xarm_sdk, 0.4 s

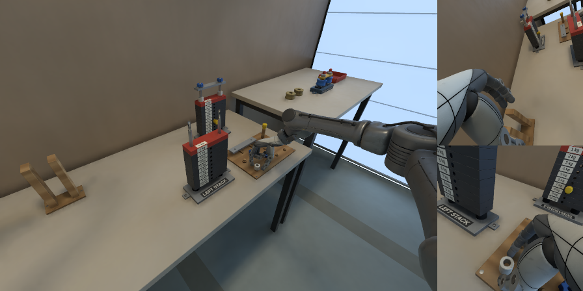R 698 -294 35, -28 29 -91, 71 71 1, 18, tips 15 26 134, 17 75 136, 7 47 80, -11 44 71. L 536 417 372, -1 0 -100, -91 42 1, 62, tips 12 -12 134, 26 -90 135, 7 -90 135, -11 -43 71. Base. Head -11 36. Camera 141 -16 574, 79 -15 -59, -19 -98 0
right.set_servo_cartesian([697.9, -293.9, 34.5, 179.7, -23.9, 135.1])
right.set_gripper_position(150)
right.move_thumb(14.6, 26.4, 134.0)
right.move_index(16.6, 75.1, 135.5)
right.move_middle(6.6, 46.7, 79.9)
right.move_ring(-10.6, 43.6, 71.4)
left.set_servo_cartesian([535.9, 417.3, 372.3, 179.7, -0.4, -115.0])
left.set_gripper_position(507)
left.move_thumb(12.2, -11.8, 133.8)
left.move_index(25.9, -89.7, 135.0)
left.move_middle(7.2, -90.0, 135.0)
left.move_ring(-10.7, -43.2, 71.1)
base.move(0.0, 0.0, 0.0)
head.move(-10.9, 35.8)

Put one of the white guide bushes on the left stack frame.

right.set_servo_cartesian([698.0, -294.0, 34.8, 179.6, -23.9, 135.1])
right.set_gripper_position(74)
right.move_thumb(16.0, 32.9, 134.0)
right.move_index(16.6, 68.2, 135.6)
right.move_middle(6.6, 46.7, 80.0)
right.move_ring(-10.6, 43.5, 71.9)
left.set_servo_cartesian([535.8, 417.2, 372.5, 179.7, -0.4, -115.0])
left.set_gripper_position(504)
left.move_thumb(11.7, -11.6, 133.8)
left.move_index(25.9, -89.6, 135.0)
left.move_middle(7.2, -90.7, 134.9)
left.move_ring(-10.8, -43.2, 70.7)
